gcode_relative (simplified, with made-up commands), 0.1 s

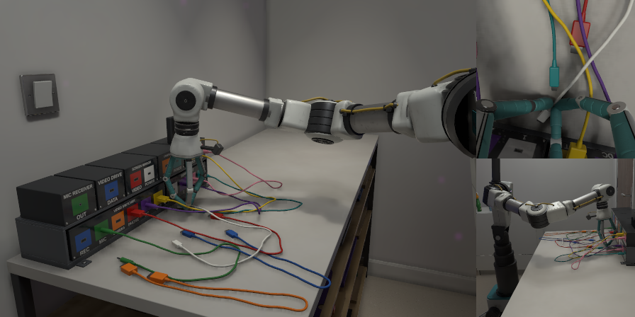R 694 -283 17, 11 -7 -99, 35 94 -3, 1, tips 0 -11 196, 5 3 195, -3 2 194. Base. Camera 199 548 393, 37 -89 -25, -93 -38 -1

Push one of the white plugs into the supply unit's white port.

G91 G1 X0.0 Y0.0 Z0.0 A0.0 B0.0 C0.0 S28.6
M100 (thumb) 0.0 -1.5 0.6
M100 (index) 2.4 0.9 0.5
M100 (middle) -1.2 0.6 0.3
